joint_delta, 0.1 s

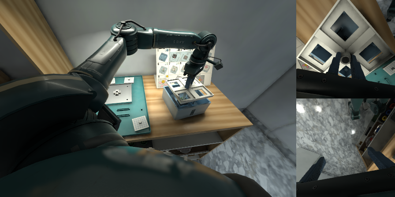R joints -4 118 34 124 -50 96 -134, 295 -294 320, 0 0 -100, 0 100 0, 110. L joints 102 33 -103 78 -79 87 -47, 545 188 157, 0 0 -100, -100 1 0, 25. Torso joints 354. Base. Head 43 46. Camera 88 56 483, 51 48 -71, 69 -73 0

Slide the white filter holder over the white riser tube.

L495499498499497497502475 B500500500
